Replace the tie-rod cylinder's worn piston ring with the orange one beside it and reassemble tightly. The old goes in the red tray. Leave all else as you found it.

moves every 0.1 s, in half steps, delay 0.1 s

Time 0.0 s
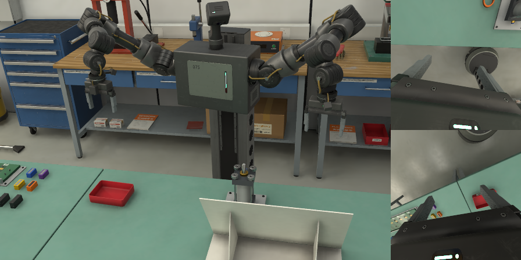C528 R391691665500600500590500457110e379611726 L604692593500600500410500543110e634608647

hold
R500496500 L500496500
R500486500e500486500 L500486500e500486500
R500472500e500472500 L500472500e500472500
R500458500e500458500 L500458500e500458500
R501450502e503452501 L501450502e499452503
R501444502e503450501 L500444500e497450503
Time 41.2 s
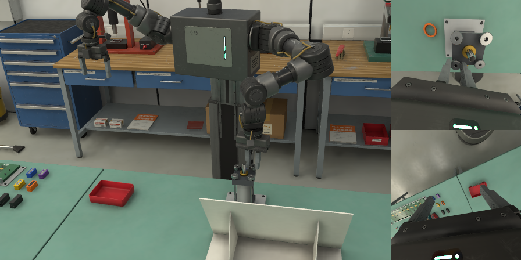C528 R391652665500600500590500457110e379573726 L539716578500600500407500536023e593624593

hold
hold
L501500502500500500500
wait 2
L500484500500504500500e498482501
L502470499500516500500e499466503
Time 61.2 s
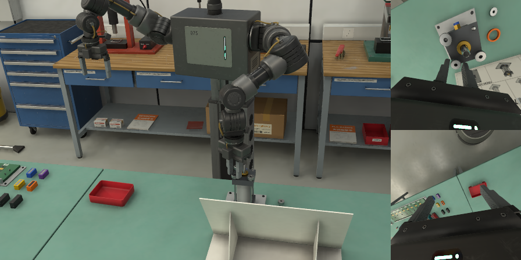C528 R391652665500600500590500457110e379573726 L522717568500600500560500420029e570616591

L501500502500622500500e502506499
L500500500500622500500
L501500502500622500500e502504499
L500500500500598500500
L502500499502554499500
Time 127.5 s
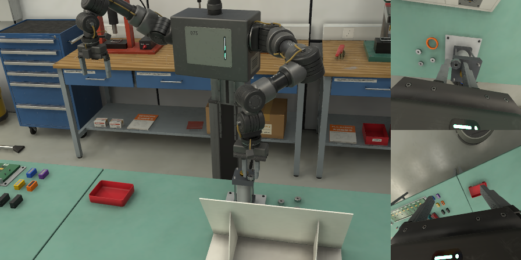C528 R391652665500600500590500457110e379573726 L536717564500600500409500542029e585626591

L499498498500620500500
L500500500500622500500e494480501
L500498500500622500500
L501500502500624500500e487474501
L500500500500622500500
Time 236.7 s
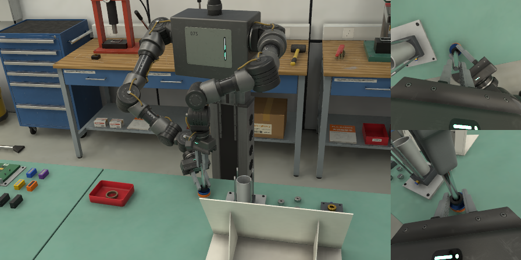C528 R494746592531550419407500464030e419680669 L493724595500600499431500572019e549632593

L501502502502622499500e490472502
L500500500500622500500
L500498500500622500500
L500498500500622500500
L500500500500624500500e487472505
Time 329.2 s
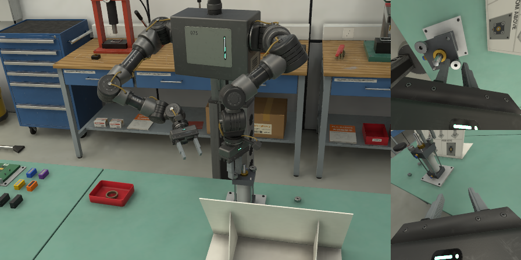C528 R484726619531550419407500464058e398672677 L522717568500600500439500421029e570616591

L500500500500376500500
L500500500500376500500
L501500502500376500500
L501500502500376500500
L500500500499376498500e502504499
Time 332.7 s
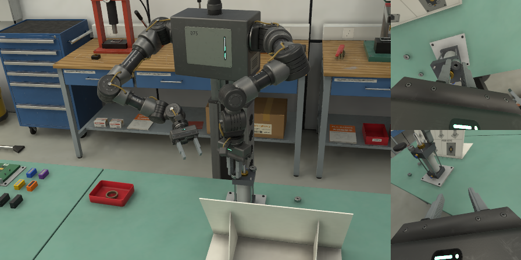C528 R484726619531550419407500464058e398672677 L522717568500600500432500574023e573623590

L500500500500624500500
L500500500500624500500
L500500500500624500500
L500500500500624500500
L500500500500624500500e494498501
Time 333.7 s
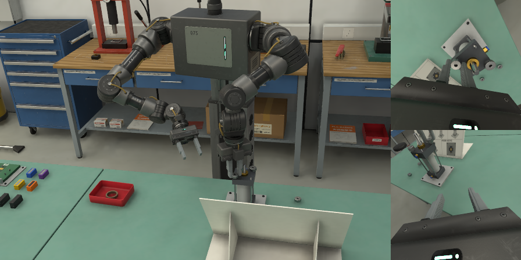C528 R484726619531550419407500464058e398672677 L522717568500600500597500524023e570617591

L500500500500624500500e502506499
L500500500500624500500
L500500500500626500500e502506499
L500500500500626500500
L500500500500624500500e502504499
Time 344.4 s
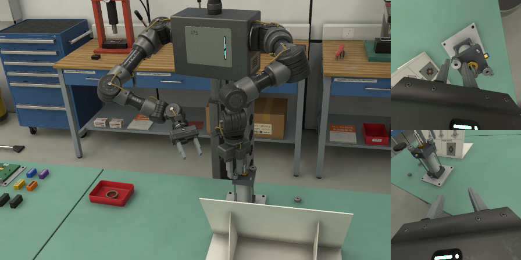C528 R484726619531550419407500464058e398672678 L522717568500600500578500563029e573625590

L501502502500374500500
L500500500500374500500e498496501
L500500500500374500500e502500499
L500498500500376500500e500494500
L500500500500376500500e500496500
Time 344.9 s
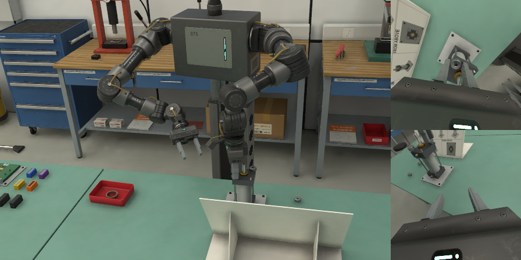C528 R484726619531550419407500464058e398672677 L522717568500600500485500599029e573624590

L501502502500376500500
L500498500500376500500e500498500
L500498500500384500500
L500500500500422500500
hold
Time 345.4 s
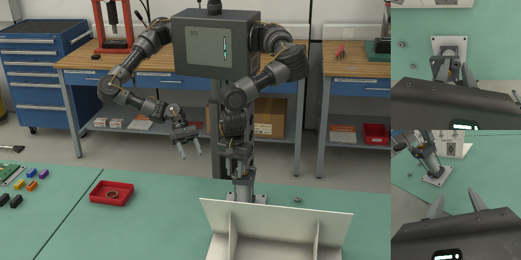C528 R484726618531550419407500464058e398672677 L522716568500600500407500538029e573624590

hold
L499498498500500500471
hold
hold
hold
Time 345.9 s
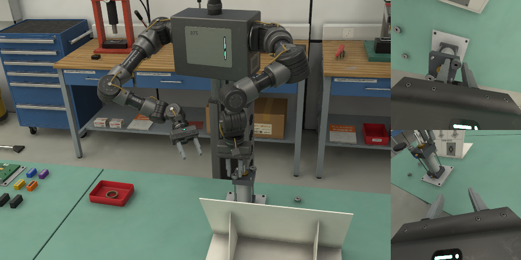C528 R484726619531550419407500464058e398672678 L522717568500600500403500523024e573625590

L501500502500508500500
L501500502500546500500
L501500502500590500500e492480501
L501500502500618500500
L501500502500624500500
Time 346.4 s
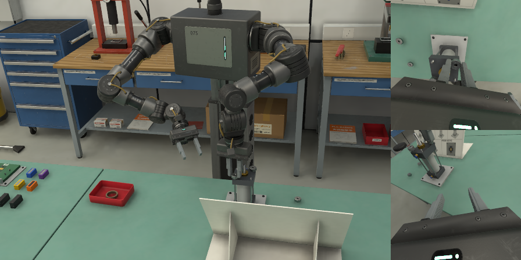C528 R484726619531550419407500464058e398672678 L522717568500600500413500549023e573624590

L501500502500624500500
L501500502500624500500e488474503
L500500500500624500500
L502500499500624500500
L502500499499624498500e492492501
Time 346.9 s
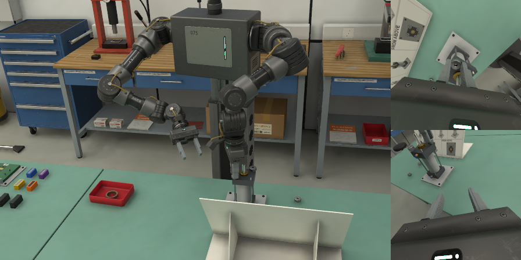C528 R484726619531550419407500464058e398672678 L522717568499600500498500600023e571618591

L502500499499624498500e496504500
L502500499499626498500
L502500499500624500500e500500500
L502500499500624500500
L501500497500624500500e502504499
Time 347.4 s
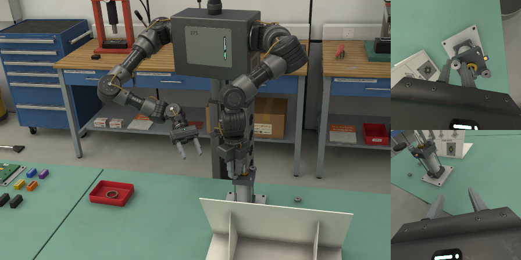C528 R484726619531550419407500464058e398672678 L522717568500600500580500560023e570617591

L499500498500626500500
L499500498500626500500e502506499
L499500498500626500500
L499500498500626500500e502506499
L499500498498624501500
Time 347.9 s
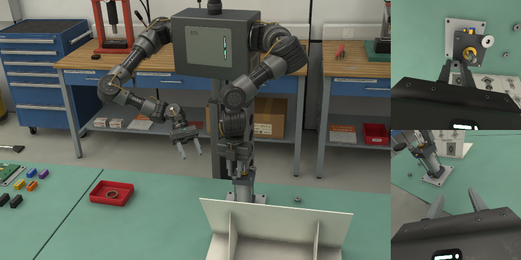C528 R484726619531550419407500464058e398672677 L522717568500600500588500453023e570617591

L499500498498626501500e506502499
L500500500500626500500
L500500500500626500500e502504499
L500500500500626500500
L502500499500626500500e502506499
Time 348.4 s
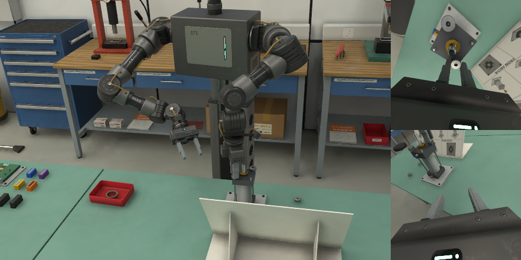C528 R484726619531550419407500464058e398672678 L522717568500600500505500400023e570617591

L500500500500626500500
L500500500500620500500
L498500501500582500500
L500500500500538500500
L500500500
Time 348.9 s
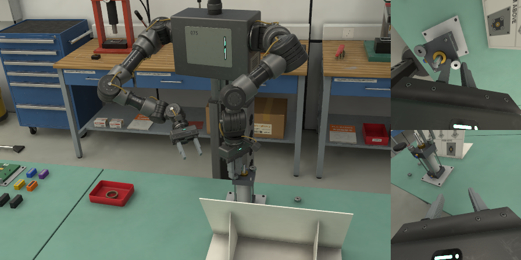C528 R484726619531550419407500464058e398672678 L522717568500600500422500437023e569615591

L500500500500504500500
hold
L500500500500502500510
L500500500500502500506
hold
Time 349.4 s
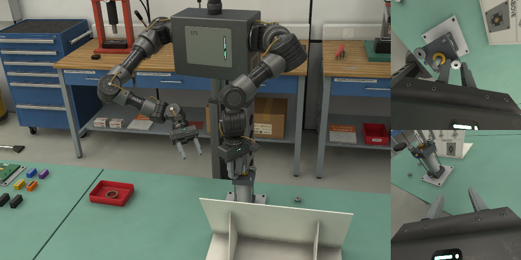C528 R484726619531550419407500464058e398672678 L522717568500600500420500440032e569615591

hold
L500492500
L500478500
L500458500
L501442502500496500500
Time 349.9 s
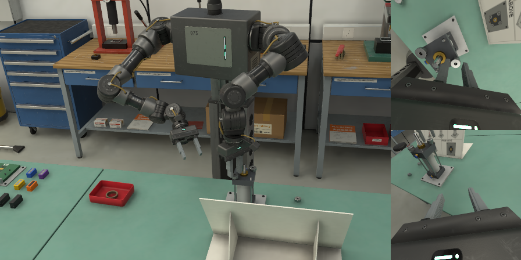C528 R484726619531550419407500464058e398672678 L522714568500600500419500441029e570614592

L507440501500480500500
L519452503500454500500
L542478506500436500500
L567506510500428500500
L591530514500426500500
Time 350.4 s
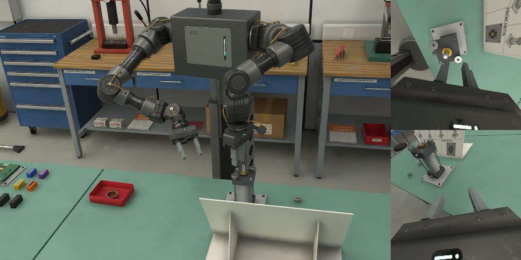C528 R484726619531549419407500464058e398672678 L527704568500600500441500419029e576608593

L598544517500426500500
L603552517500426500500
L601552518500426500500e590536516
L601552518500426500500e587534522
L601554518500426500500
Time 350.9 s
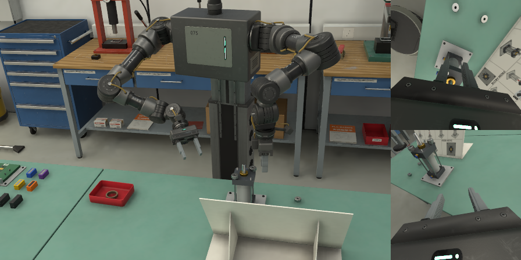C528 R484726619531550419407500464058e398672678 L551715572500600499500499400029e598616595

L600558516500426500500
L596564516500426500500e579558532
L587572515500426500500
L577580513500426500500
L560582509500426500500
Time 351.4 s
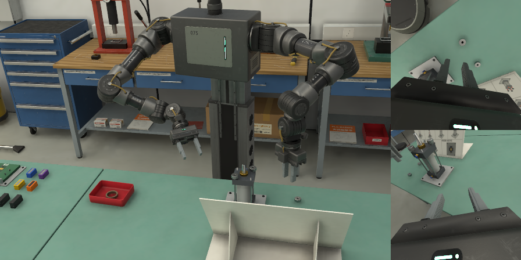C528 R484726619531550419407500464058e398672678 L574731576500600500559500419029e617628602

L540578507500428500500
L521562504500428500500
L510542502500428500500
L503522501500442500500
L498510501500468500500
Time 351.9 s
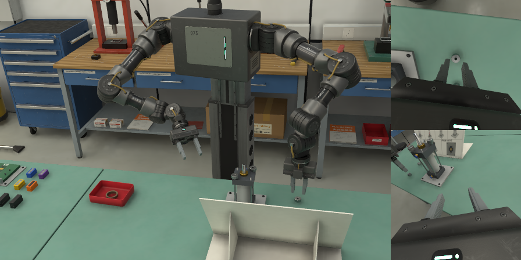C528 R484726619531550419407500464058e398672678 L581746577500600500595500468029e621638605

L498504501
hold
L500500500
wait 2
L500508500
L501516502
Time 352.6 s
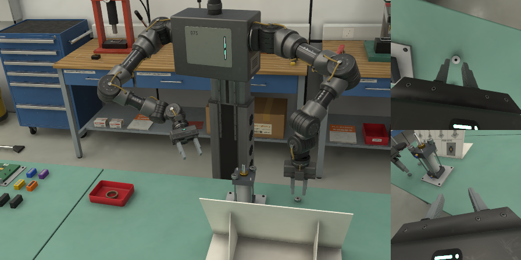C528 R484726619531550419407500464058e398672678 L581747577500600500597500476029e621640605

L501528502
L500532500
L500528500
L498516501
L500508500
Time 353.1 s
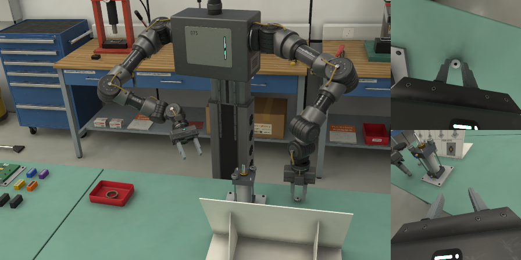C528 R484726619531550419407500464058e398672678 L581753577500600500597500476029e619643604

L500504500
L500502500
hold
L500500500500498500471
hold
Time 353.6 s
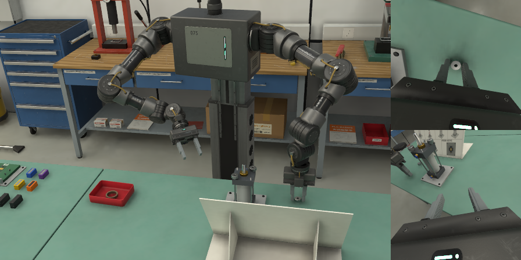C528 R484726619531550419407500464058e398672678 L581754577500600500597500476029e619644604

hold
hold
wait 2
L498482501500460500500e508490503
L498460501500420500500e516482506
L492428501499392498500e521470508
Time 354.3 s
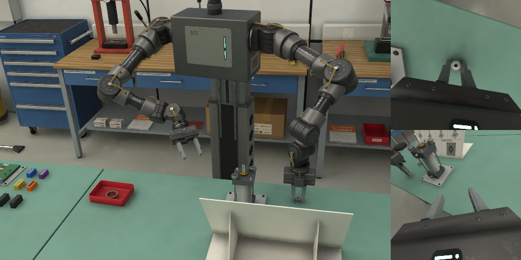C528 R484726619531550419407500464058e398672678 L581754578500600500599500483023e619644604

L482404503499390498500e521462508
L462390503500390500500e506460499
L447392503500390500500e489462489
L428400505502390499500e466464477
L415412506502390499500e450454469
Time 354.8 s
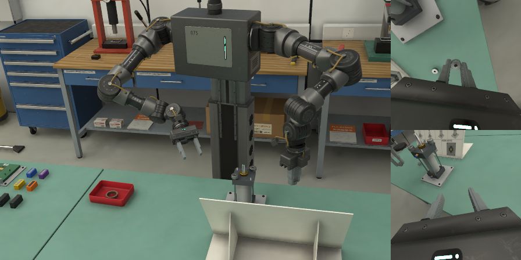C528 R484726619531550419407500464058e398672678 L575732578500600499574501568023e622635605

L402424509502390499500e427440461
L395432510502390499500e414432461
L387438509500390500500e402432463
L385446510500390500500e400442469
L385454510500390500500e396452475
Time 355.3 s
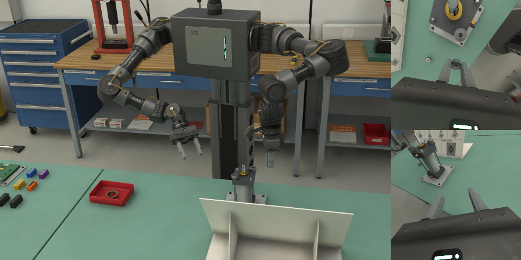C528 R484726619531550419407500464058e398672678 L552713580500600500491500600023e605621597

L390464508501388502500e401464481
L407486507501388502500e416488486
L429512506501392502500e436514488
L458536505500410500500e457534490
L481548502500432500500e482538493
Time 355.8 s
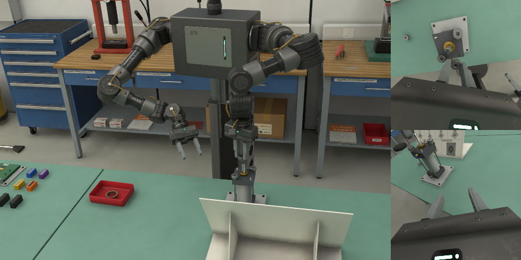C528 R484726619531550419407500464058e398672678 L529707581500600500420500560023e583616592

L496544500500462500500
L500530500
L500516500498498501500
L501508502
L500504500
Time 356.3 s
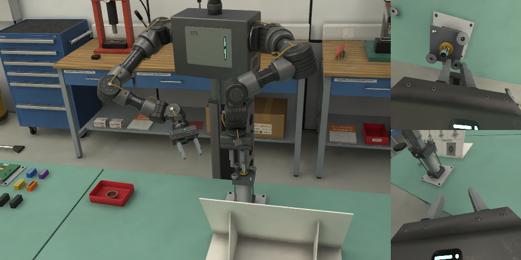C528 R484726619531550419407500464058e398672678 L525716582500600500403500524023e580622591

hold
hold
L500502500500546500500
L500502500500592500500
L500502500500622500500e492480501
L500502500500626500500
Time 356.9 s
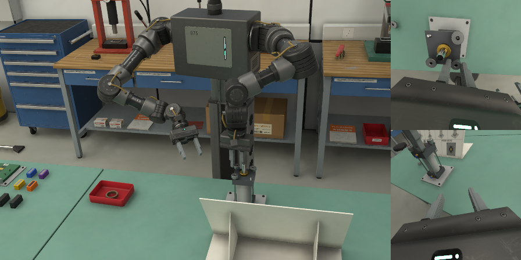C528 R484726619531550419407500464058e398672678 L525717582500600500413500549023e580622591

L500502500500626500500
L500502500500626500500e492484501
L500502500500624500500
L500502500500626500500e484478503
L500502500500624500500
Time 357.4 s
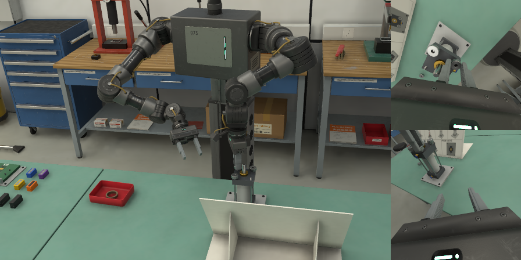C528 R484726619531550419407500464058e398672678 L525717582500600500499500600023e578617591

L500502500500626500500e492490501
L500502500500624500500
L500502500500626500500
L500502500499624498500e502504499
L500502500499624498500
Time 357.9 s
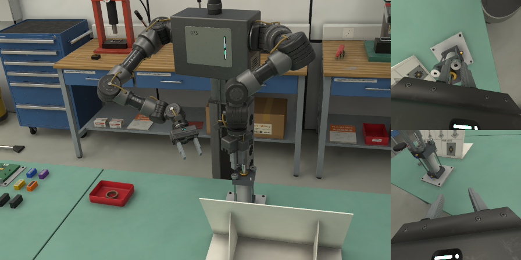C528 R484726619531550419407500464058e398672678 L525717581500600500586500551023e576614592

L500502500500624500500
L500502500500626500500e502504499
L500502500500626500500
L500502500500624500500
L500502500500624500500e500500500
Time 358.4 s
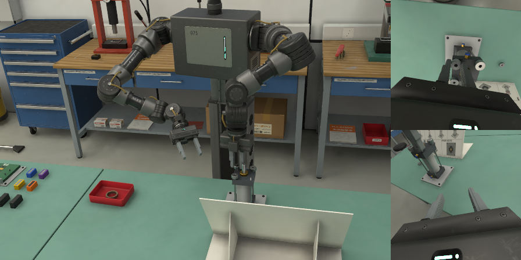C528 R484726619531550419407500464058e398672678 L525717581500600500592500461023e577615592

L500502500500624500500
L500502500500624500500e502506499
L500502500500626500500e502504499
L500502500500624500500
L500502500500624500500e502506499
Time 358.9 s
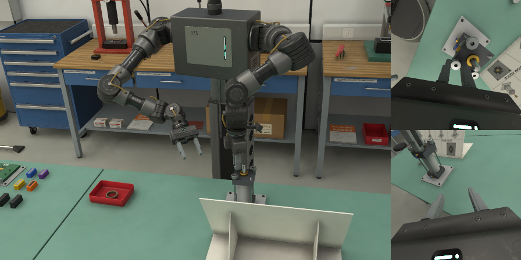C528 R484726619531550419407500464058e398672678 L525717582500600500502500400023e576614592

L500502500500624500500
L500502500500618500500
L500502500500580500500
hold
hold
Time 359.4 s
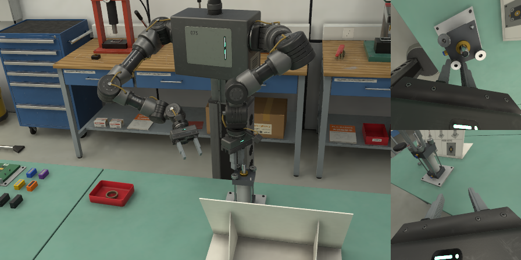C528 R484726619531550419407500464058e398672678 L525717582500600500420500440023e576613592

hold
L500502500500500500510
L500502500500500500505
hold
hold
hold
